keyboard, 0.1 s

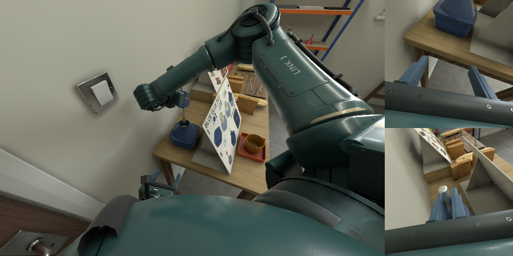R -34 292 487, 47 41 78, 86 0 -51, 11. L -100 509 225, 19 47 86, 98 -1 -21, 78. Base. Head -27 46. Camera 1427, 0 72 70, 100 0 0

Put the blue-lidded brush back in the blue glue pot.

R> d1 f19 x11
